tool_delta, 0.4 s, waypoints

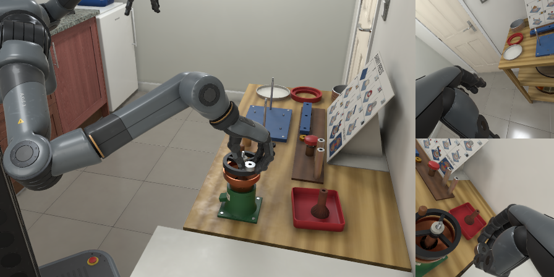R 92 499 753, 2 100 1, 98 -3 18, 17, tips 17 30 123, 25 63 124, 6 65 125, -14 59 121. L -252 330 1545, 0 100 0, -88 0 -47, 96, tips 17 13 122, 29 -106 123, 6 -107 125, -18 -107 121. Camera 705, 0 50 87, 100 1 0

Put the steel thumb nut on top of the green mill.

R571504483501500499485t502515495i499491497m500494498r500500500 L500500500
